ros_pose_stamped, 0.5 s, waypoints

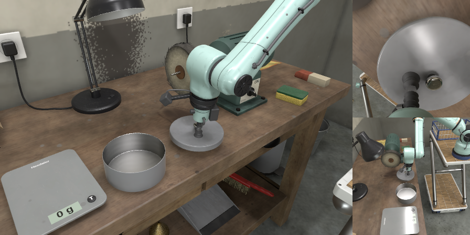R 418 -557 40, 2 -6 -100, -43 -90 5, 0. Camera 825 -136 463, -52 -66 -53, -79 61 1
pose: {position: {x: 0.4179, y: -0.5569, z: 0.0404}, orientation: {x: 0.975, y: -0.218, z: 0.019, w: 0.029}}
gripper: {position: 0.0000}

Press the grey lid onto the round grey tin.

pose: {position: {x: 0.4483, y: -0.5564, z: 0.0870}, orientation: {x: 0.975, y: -0.218, z: 0.018, w: 0.029}}
